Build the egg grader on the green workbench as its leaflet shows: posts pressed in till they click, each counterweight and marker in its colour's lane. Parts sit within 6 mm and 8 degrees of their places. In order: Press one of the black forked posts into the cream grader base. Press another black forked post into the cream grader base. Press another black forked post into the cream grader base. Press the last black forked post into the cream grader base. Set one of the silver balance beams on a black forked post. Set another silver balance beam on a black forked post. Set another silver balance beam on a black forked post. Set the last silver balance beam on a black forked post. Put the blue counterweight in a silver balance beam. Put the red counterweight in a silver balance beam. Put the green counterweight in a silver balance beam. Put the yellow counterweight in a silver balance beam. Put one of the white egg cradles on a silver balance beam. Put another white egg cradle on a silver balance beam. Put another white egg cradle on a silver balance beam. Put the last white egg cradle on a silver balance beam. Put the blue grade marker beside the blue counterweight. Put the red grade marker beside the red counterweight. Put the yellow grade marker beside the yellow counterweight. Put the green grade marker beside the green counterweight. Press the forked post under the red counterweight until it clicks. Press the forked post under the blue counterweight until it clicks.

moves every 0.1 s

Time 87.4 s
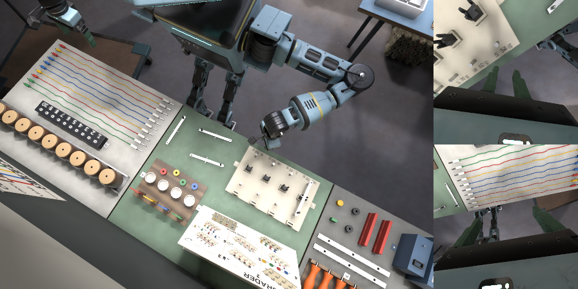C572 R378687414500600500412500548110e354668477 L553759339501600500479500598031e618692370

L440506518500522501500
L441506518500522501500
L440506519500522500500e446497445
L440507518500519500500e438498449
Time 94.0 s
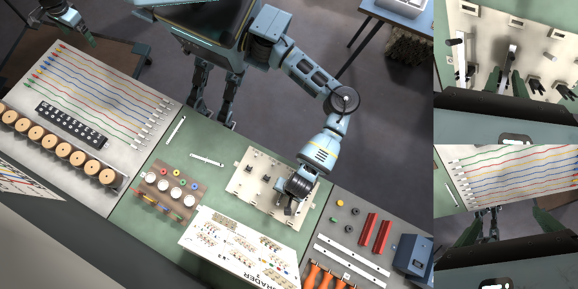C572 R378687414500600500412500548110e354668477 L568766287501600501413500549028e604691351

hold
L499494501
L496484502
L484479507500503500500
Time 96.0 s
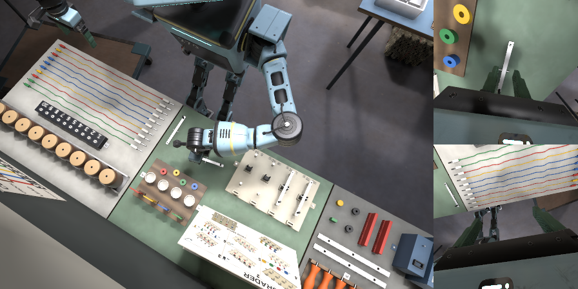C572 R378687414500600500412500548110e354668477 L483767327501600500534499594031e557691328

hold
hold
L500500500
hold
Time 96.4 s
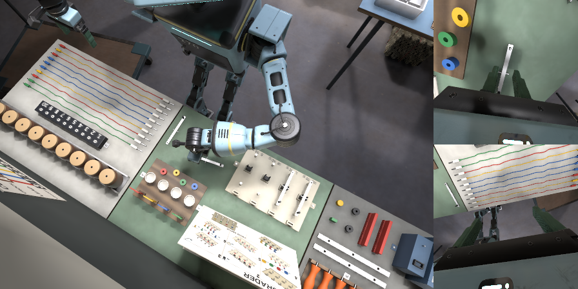C572 R378687414500600500412500548110e354668477 L482767328501600500534500594031e556691327

L500505500
L501513500
L501519500
L500521500
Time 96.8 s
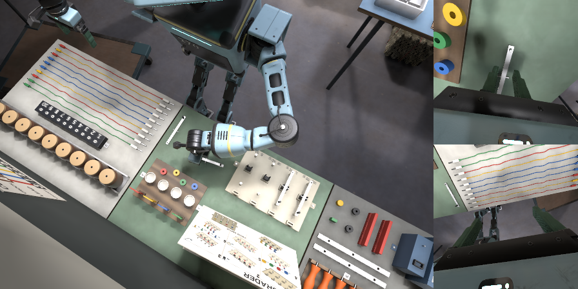C572 R378687414500600500412500548110e354668477 L482773328501600500534500594031e555694327

L500518500
L500513500
L500508500
hold
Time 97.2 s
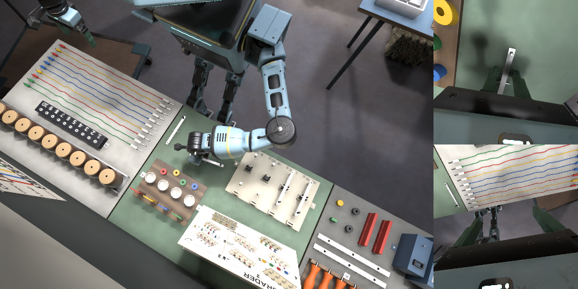C572 R378687414500600500412500548110e354668477 L482779328501600500534500594031e555697327

L500502500500500501469
hold
hold
hold
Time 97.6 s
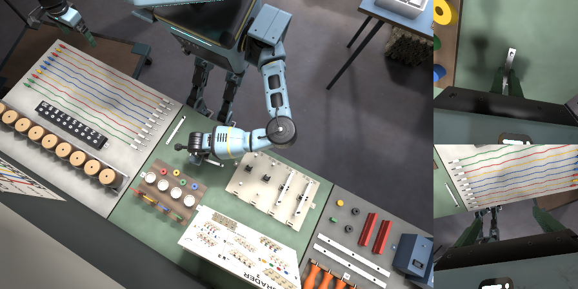C572 R378687414500600500412500548110e354668477 L482779328500600500534500594011e555698328

hold
hold
L502494500
L507485499500501500500
L517479497500508500500e518485502
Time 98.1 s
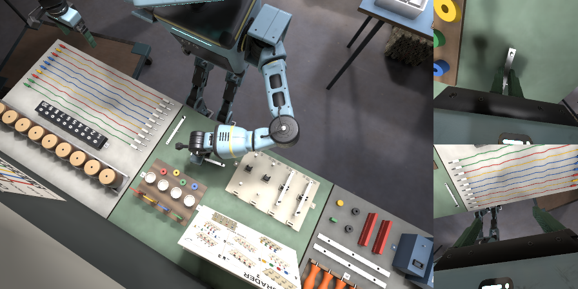C572 R378687414500600500412500548110e354668477 L484775327500600500536500593011e557696328

L530478496500521499500e530483505
L538480495500533499500e538486508
L541484495500541499500e540489511
L540487495500544499500e539491513
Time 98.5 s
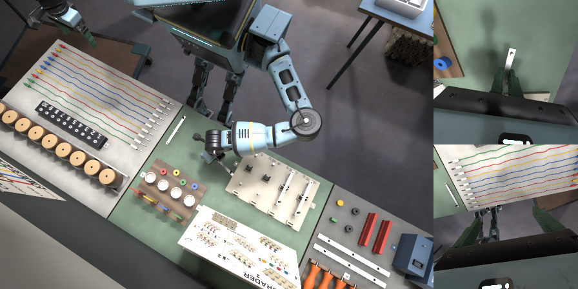C572 R378687414500600500412500548110e354668477 L501767325501600500577500563011e572690331

L538487494500545500500e536492515
L539488494500546500500
L540488494500547500500
L541489494500547499500
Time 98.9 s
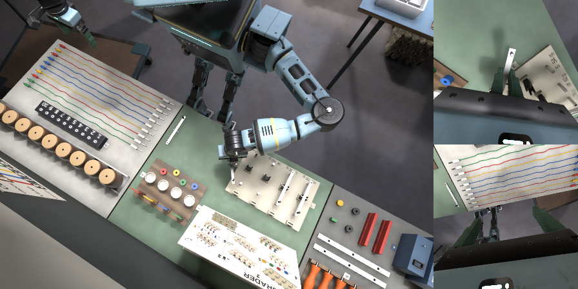C572 R378687414500600500412501548110e354668477 L518762323500600500600500499011e589688339

L541490494500546499500
L541491494500538499500
L539493495500526500500
L532498496500514500500
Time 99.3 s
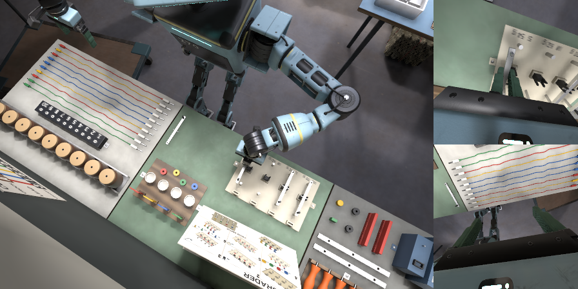C572 R378687414500600500412501548110e354668477 L535758320500600501588500453011e603689350

L520506497
L509508498
hold
hold
L500500500
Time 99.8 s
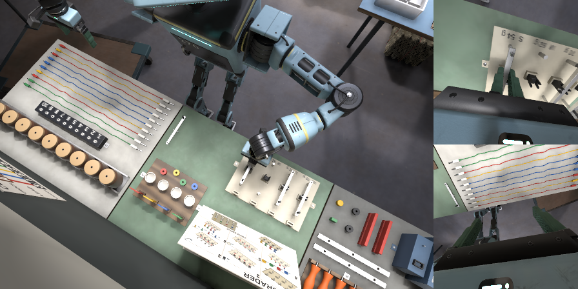C572 R378687414500600500412500548110e354668477 L539760320500600501587500451011e606690353

L500500500500501500500
hold
hold
L500503500
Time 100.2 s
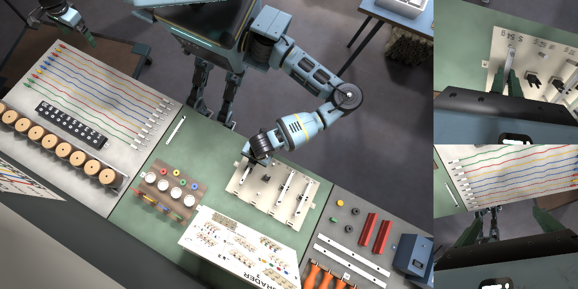C572 R378687414500600500412500548110e354668477 L539760320500600501587500450011e606690353

L501505500499500501500
L501507500
L500508500
L500508500
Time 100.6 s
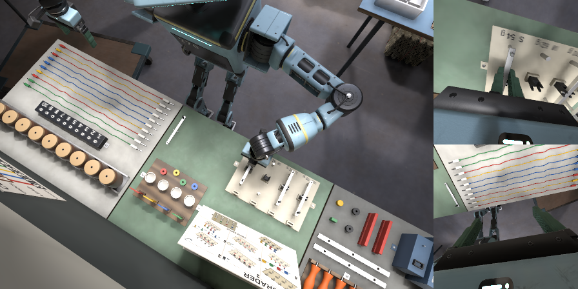C572 R378687414500600500412500548110e354668477 L539764320499600500587500450011e606690353

L500507500
L500506500e498497498
L500504500
hold
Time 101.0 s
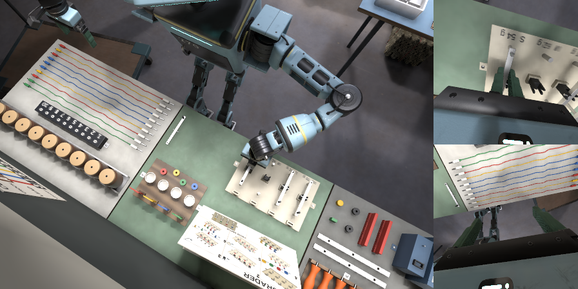C572 R378687414500600500412500548110e354668478 L539766320499600500587500450011e606690353

hold
hold
L500500500500500500517
hold
